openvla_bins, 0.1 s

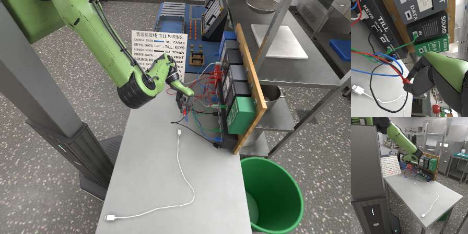R 39 -28 805, -8 96 28, 97 14 -20, 0, tips 17 38 123, 18 60 125, 7 46 62, -10 43 56. Base. Camera 1628, 2 -61 -79

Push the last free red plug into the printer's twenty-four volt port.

132 120 128 130 121 118 1 128 128 128 128 128 128 128 128 128 128 128 128 128 128 128
